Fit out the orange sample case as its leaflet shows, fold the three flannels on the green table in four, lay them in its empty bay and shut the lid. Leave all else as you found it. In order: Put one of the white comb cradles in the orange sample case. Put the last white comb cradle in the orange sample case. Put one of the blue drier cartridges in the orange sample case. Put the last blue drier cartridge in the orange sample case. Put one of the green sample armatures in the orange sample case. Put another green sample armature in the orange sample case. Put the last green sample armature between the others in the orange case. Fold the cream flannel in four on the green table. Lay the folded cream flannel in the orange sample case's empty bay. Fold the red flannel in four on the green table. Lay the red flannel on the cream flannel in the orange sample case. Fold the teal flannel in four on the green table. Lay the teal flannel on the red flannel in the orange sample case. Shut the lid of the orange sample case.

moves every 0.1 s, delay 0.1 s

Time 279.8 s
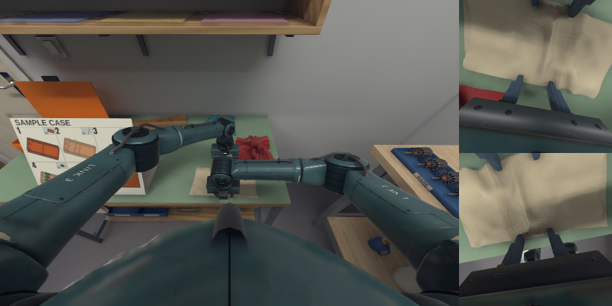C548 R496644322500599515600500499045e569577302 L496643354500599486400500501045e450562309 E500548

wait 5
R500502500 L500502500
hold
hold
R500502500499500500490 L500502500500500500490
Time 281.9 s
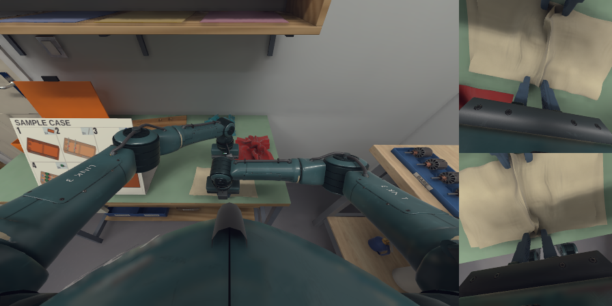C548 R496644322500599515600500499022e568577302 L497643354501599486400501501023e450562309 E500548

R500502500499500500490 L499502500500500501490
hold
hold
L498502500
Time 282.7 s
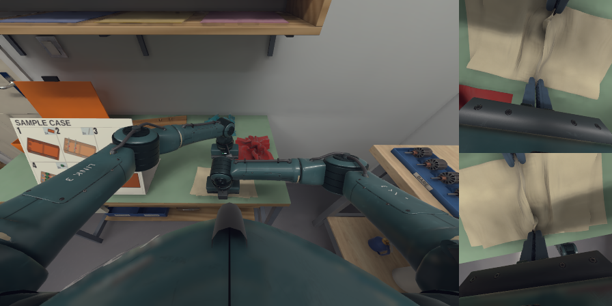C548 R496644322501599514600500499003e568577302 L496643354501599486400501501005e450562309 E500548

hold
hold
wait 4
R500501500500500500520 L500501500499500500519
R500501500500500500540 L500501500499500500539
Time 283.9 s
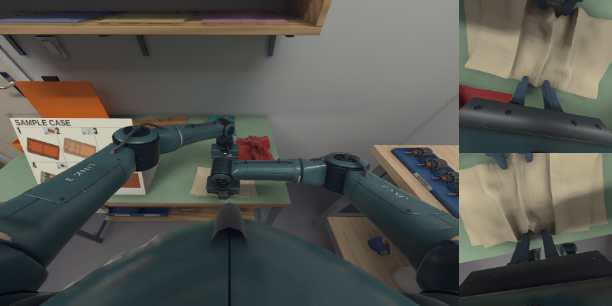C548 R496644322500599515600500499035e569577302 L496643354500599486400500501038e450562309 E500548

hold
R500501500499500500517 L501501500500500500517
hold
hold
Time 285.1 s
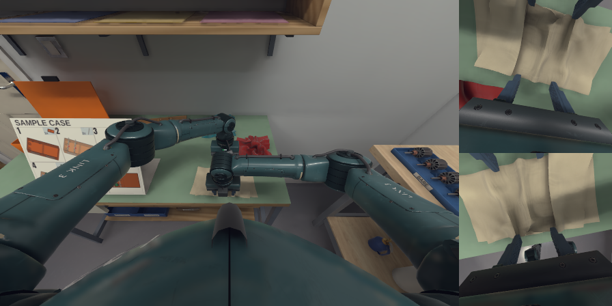C548 R496638322500599514600500499058e569575303 L496638353500599486400500501059e447559310 E500548

hold
hold
R514497501497500501494 L488497492504496500487
R529494502493500502488 L477494484508491501474
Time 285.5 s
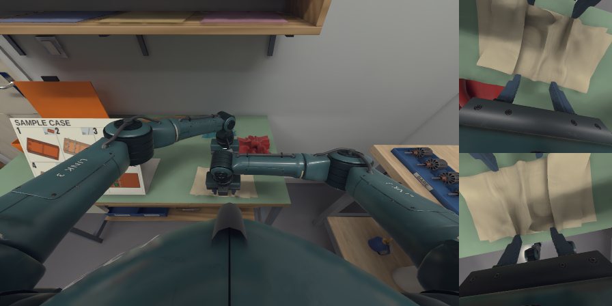C548 R496637322500599514600500499058e570574303 L496637353500599486400500501059e447558310 E500548

R538492503490500502500 L469492480511488501500e444481500
R535493501491500502500 L472493479510488500482
R528497502494500501500e525492495 L475498476
R519502502 L480503472502497500493
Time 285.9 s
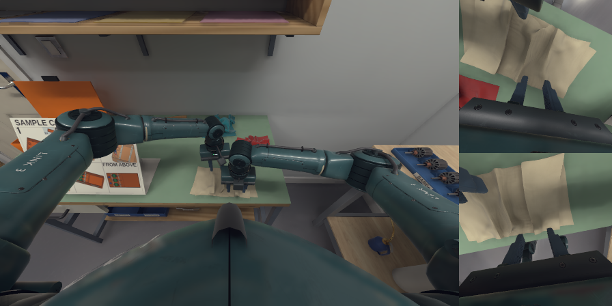C548 R511634323497600502600503499046e585571300 L484634344500600500401500484027e422551309 E500548

R515504503 L482506471
R515505502 L482507471500500500493
R515504502 L482507471
R513504502 L483507473
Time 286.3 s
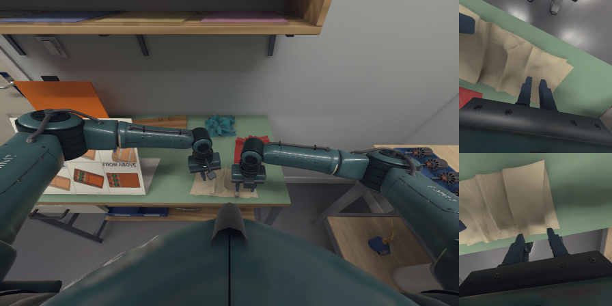C548 R518635324497600500600503499046e590571298 L477636332501600501401501483013e412551305 E500548

R508505502 L489508483
R503505501 L496508494
R501506500 L500509499
R500506500 L500510500
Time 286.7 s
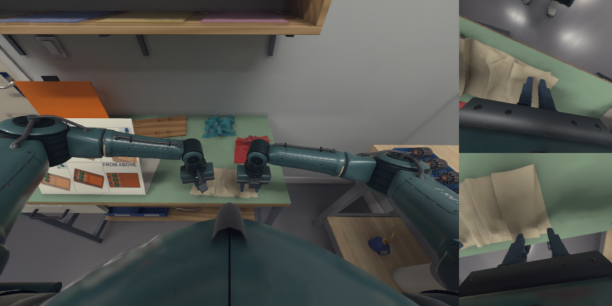C548 R520637324497600500600503499046e591571297 L473639326501600500401501483013e409552303 E500548

R499506500 L500510500e505502502
R499505500 L499509501
R500503500 L498504501
L496502500
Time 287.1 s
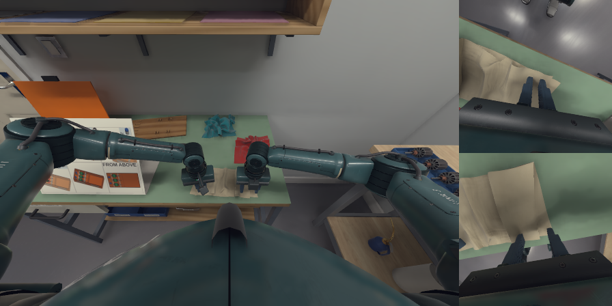C548 R520640324497600500600503499046e591572297 L473643326501600500401501483013e410553304 E500548

L494500501
L494500501
L494500501
L494501501
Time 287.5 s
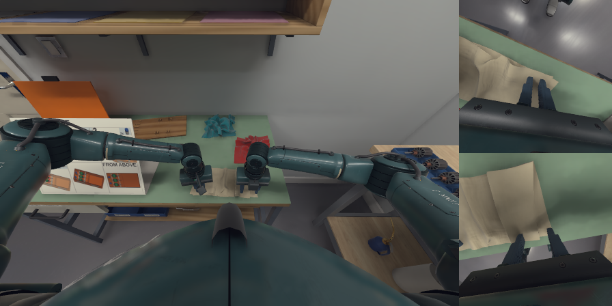C548 R520640324497600500600503499046e591572297 L471643326501600500401501483013e409553303 E500548

L494501501
L495500500
L494500500
L494500501
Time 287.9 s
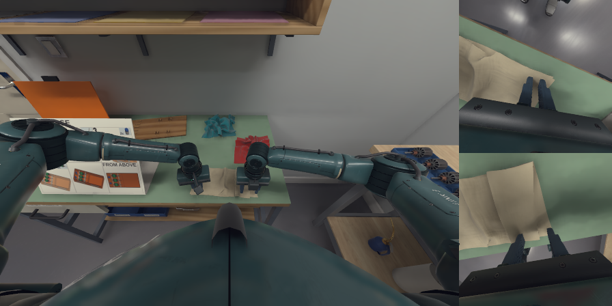C548 R520640324497600500600503499046e591572297 L469643326501600500401501483013e407553302 E500548

L496496501
L499492500
L501489500
L501489502
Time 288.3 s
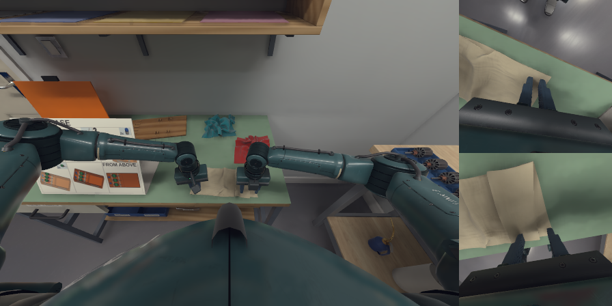C548 R520640324497600500600503499046e591572297 L467641326501600500401501483013e405551301 E500548

L502488508
L503488514
L505488517
L504489517
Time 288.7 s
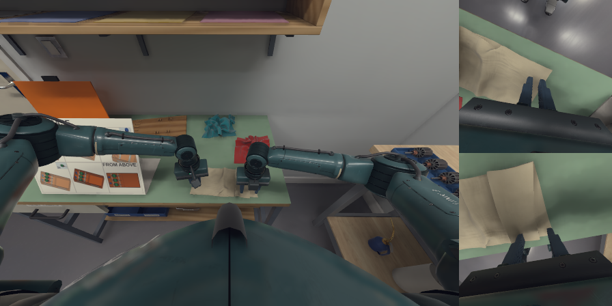C548 R520640324497600500600503499046e591572297 L468636331501600500401501483013e407549303 E500548

L503493511
hold
L500500501
hold
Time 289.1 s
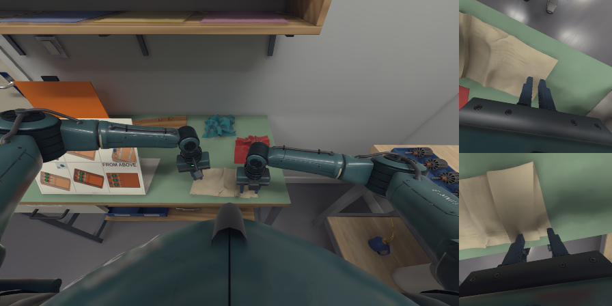C548 R520640324497600500600503499046e591572297 L469634334501600500401501483013e408548303 E500548

R500501500
R500503500
R500506500
R500507500
R501507500
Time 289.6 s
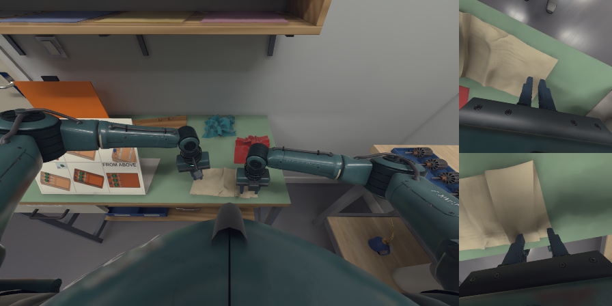C548 R520642324497600500600503499046e590573297 L469634334501600500401501483013e408548303 E500548

R501507500
R501507500
hold
R500502500
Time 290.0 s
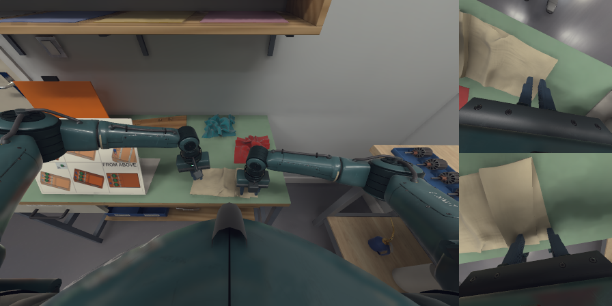C548 R521644324497600500600503499046e590574296 L469634334501600500401501483013e408548303 E500548

hold
hold
R500502500500500501492
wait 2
R499502500500500501497
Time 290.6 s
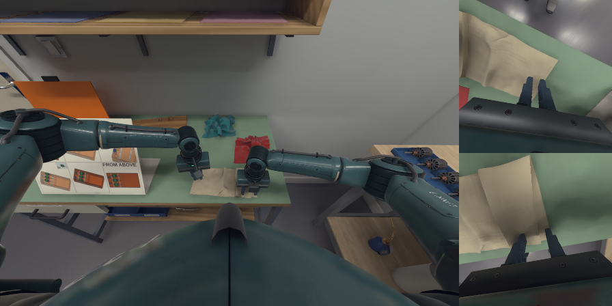C548 R521644325497600500600503499039e590574296 L469634334501600500401501483013e408548303 E500548

R499502500500500501490 L500500500
hold
R499502499
hold
R499502499500500500492
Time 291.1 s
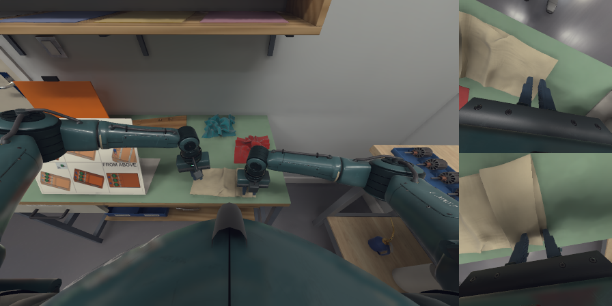C548 R521644325497600501600503499030e591574296 L469634334501600500401501483013e408548303 E500548

hold
R499502499500500500497
hold
R499502500500500501493
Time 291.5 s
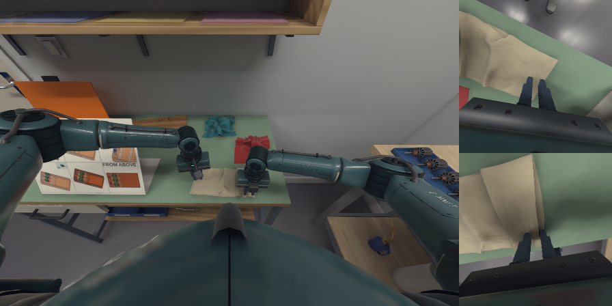C548 R521644324497600501600503499020e590574296 L469634334501600500401501483013e408548303 E500548

hold
hold
hold
R501502499500500500493
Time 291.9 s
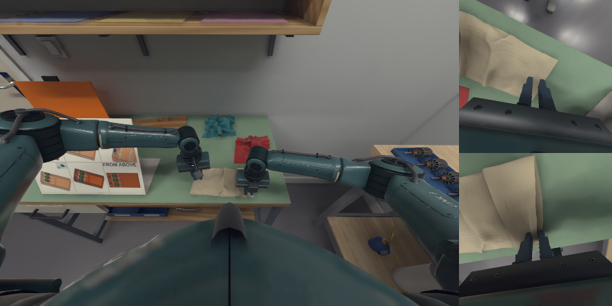C548 R520644325496600501600504499013e590574296 L469634334501600500401501483013e408548303 E500548

R501502499500500500493
R501502500499500499494
R501502500499500499494
R501502500500500500495
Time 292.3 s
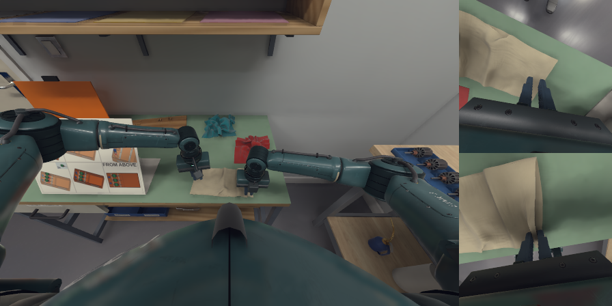C548 R520644324496600500600504499011e590574296 L469634334501600500401501483013e408548303 E500548

hold
hold
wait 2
R501500500
R501499500
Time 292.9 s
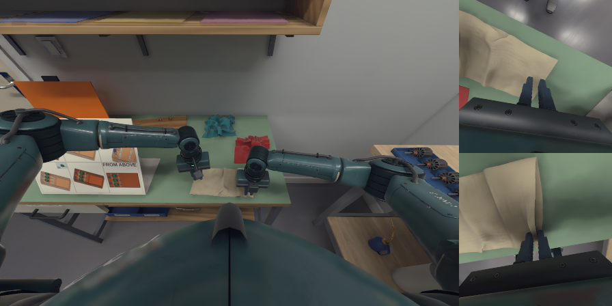C548 R520644324496600501600504499011e591574296 L469634334501600500401501483013e408548303 E500548

R501497500
R500496500
R500495500
R500496500
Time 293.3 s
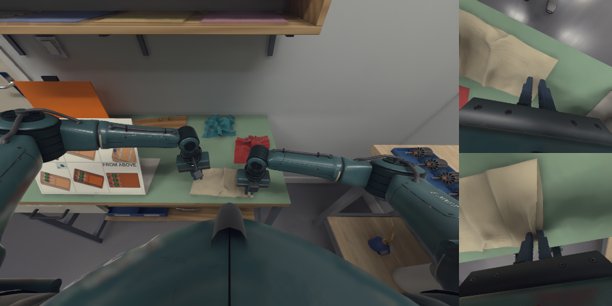C548 R521642324496600501600504499011e591573296 L469634334501600500401501483013e408548303 E500548

hold
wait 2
R500502500
R500504500
R500506499
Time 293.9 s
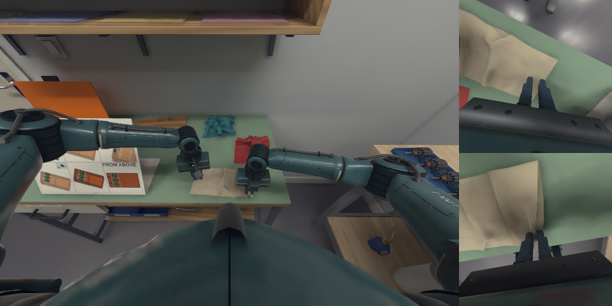C548 R521642324496600501600504499011e591573296 L469634334501600500401501483013e408548303 E500548

R500506500500500500510
R500504500500500500508
hold
hold
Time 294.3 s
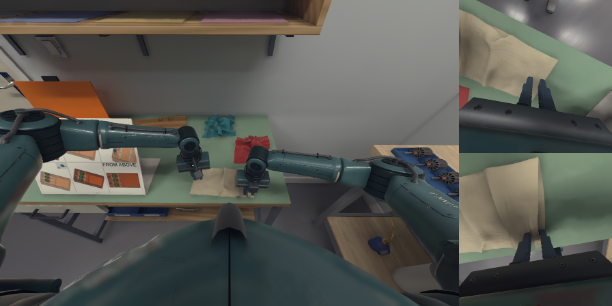C548 R521644324496600501600504499019e591574296 L469634334501600500401501483013e408548303 E500548

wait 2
R500499500
R500496500500500500517
R502496500
R503497500
hold
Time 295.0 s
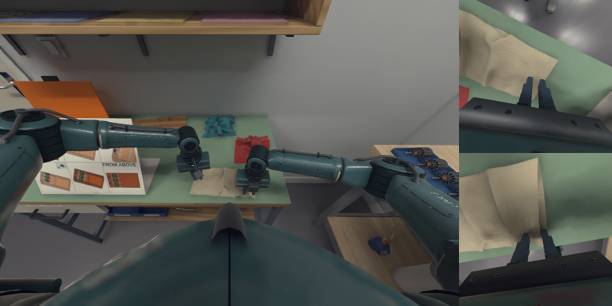C548 R521643324496600501600504499030e591574296 L469634334501600500401501483013e408548303 E500548

hold
hold
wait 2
R497494500501500499500 L510499512497503500509
R493487500503500498503 L520498523495505500517
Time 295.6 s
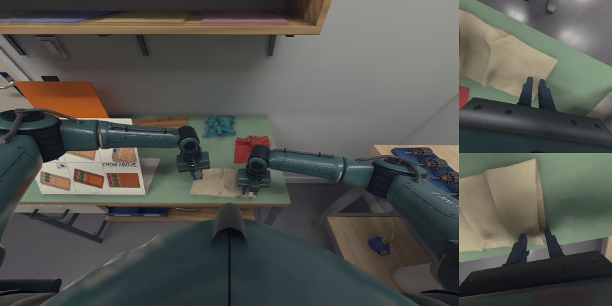C548 R521642324497600501600503499036e591573296 L470634336501600499401500485016e410549304 E500548

R491484500504500497500e492491509 L526497529495506500500
R489486500504500497504 L525497527495506499511
R479492500504500498500 L525500520495506499500
R468498500505500499500 L526504512495506500506
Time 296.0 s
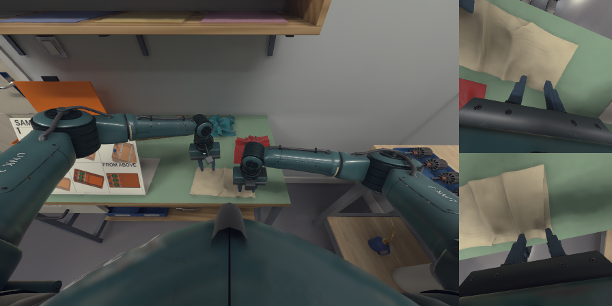C548 R517636324500600506600500499040e589571299 L479633346501600493400500492036e421551308 E500548

R461502501506500500500 L528507507495506500500
R462504501506500500500 L527507506496505500500
R464510500 L525508505498503500500
R469516500501500500503 L522508503e528506501
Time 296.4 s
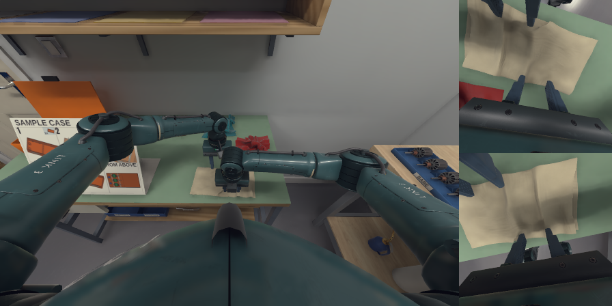C548 R500638325500599514600500499040e572574302 L492636350500599486400500501042e440556311 E500548

R482512500 L513506501500500500500e516502500
R493505500 L506503501
hold
L500500500
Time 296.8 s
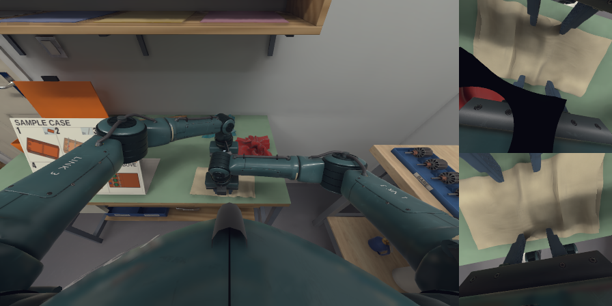C548 R495641325501599514600500499043e567576302 L495637351500599486400500501042e444557311 E500548

hold
hold
hold
R500503499
R500506499500499501500
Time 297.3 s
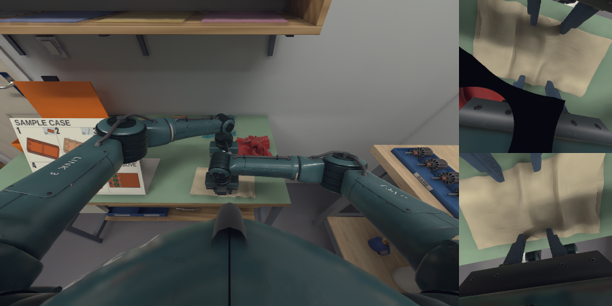C548 R495641325500599514600500499043e567576302 L495637351500599486400500501042e444557311 E500548

R500506500
hold
R500500501500500500497
R500500502
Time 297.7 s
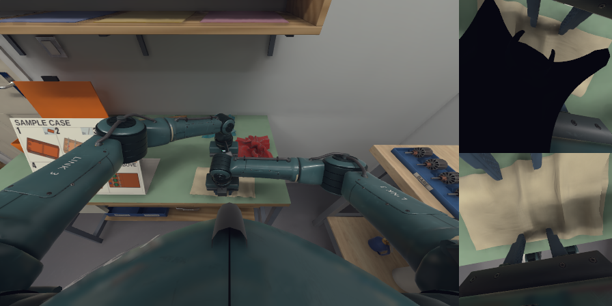C548 R495643324499599514600501500043e568577302 L495637351500599486400500501042e444557311 E500548

R500500503
R500500503
R500500504
R500500505
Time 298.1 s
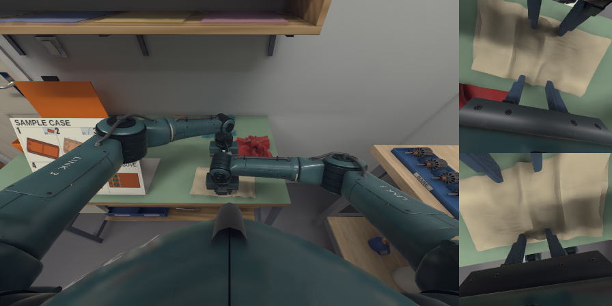C548 R495643326499599514600501500040e568577302 L495637351500599486400500501042e444557311 E500548

R500500505500500500503
R500500504500500500503
R500500504
R500500504501500500497
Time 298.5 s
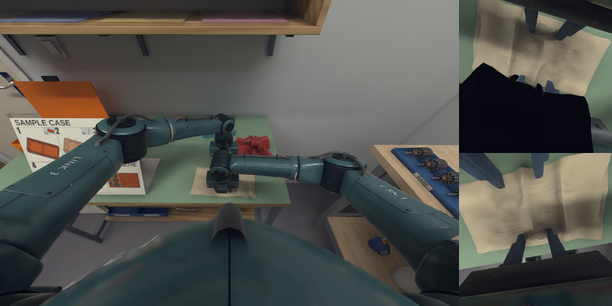C548 R495643327499599514600501500043e567577302 L495637351500599486400500501042e444557311 E500548

R500498503
R500496501
R500495500
R500495498e500495503
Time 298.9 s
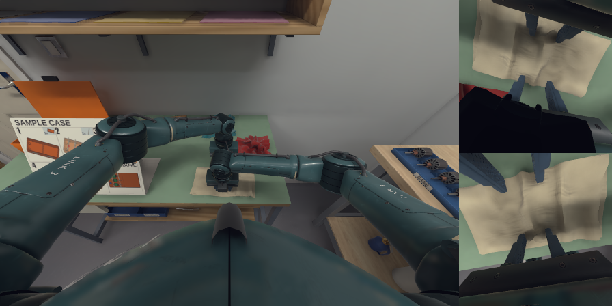C548 R495642328499599515600501500040e567576302 L495637351500599486400500501042e444557311 E500548

R500497495
R500499492500500500503
R501501490
R500501490
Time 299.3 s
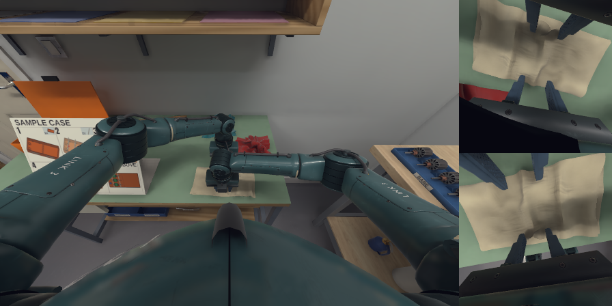C548 R495641327499599515600501499042e568575303 L495637351500599486400500501042e444557311 E500548

R500501493
hold
hold
hold
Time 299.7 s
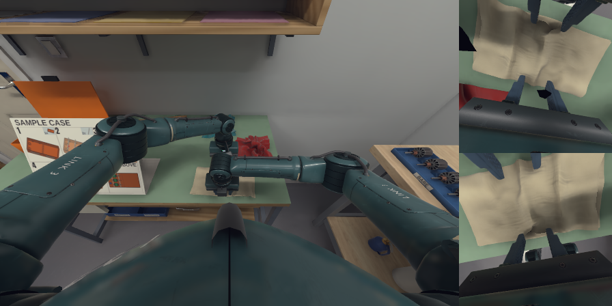C548 R495641324499599515600501500043e568576302 L495637351500599486400500501042e444557311 E500548

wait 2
R500501500 L500504499
R500502499 L500508498
R500502499 L500510498
R500502499 L500509498
L500506498
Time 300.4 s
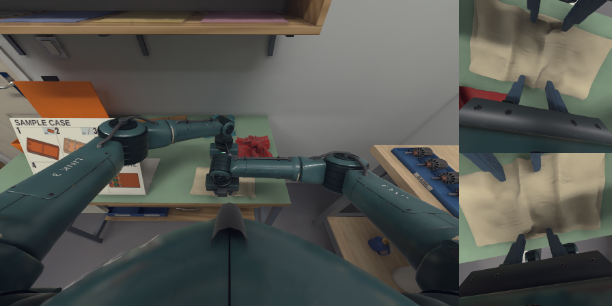C548 R495642323499599515600501500043e568576302 L495640350500599486400500501042e444558310 E500548

hold
hold
R500502500 L500502500
R500503500 L500504500
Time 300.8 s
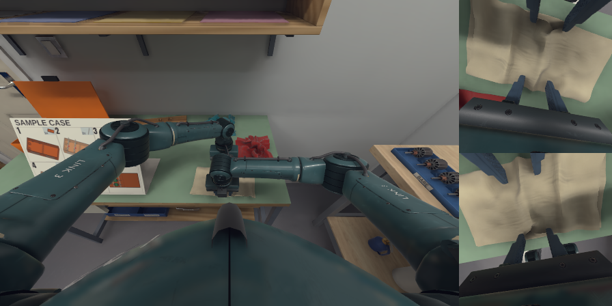C548 R495642323499599515600501500043e568576302 L495641350500599486400500501042e444559310 E500548

R500504500 L500505500
R500504500 L500504500
L500503500
R500501499500500500497
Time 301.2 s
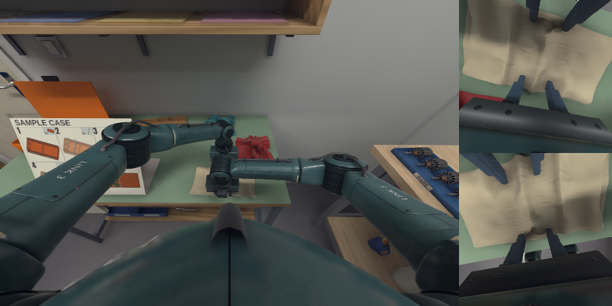C548 R495643323499599515600501500043e568577302 L495643350500599486400500501042e445560310 E500548

hold
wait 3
R500502500
R500502500499500500503 L500502500
hold
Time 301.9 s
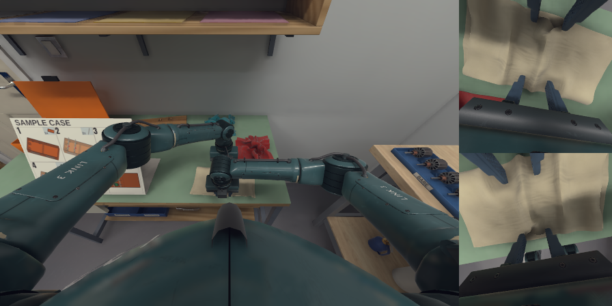C548 R495644323500599515600500500040e568577302 L495643350500599486400500501042e445560310 E500548

hold
R500502500500500500497
hold
hold
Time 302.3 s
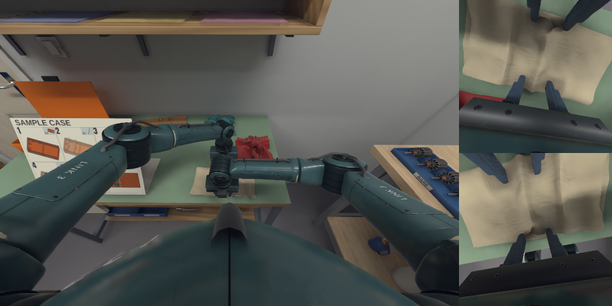C548 R495644323500599514600500500040e568577302 L495643350500599486400500501042e445560310 E500548

hold
hold
R500502500500500500490 L500502500500500500490
hold
hold
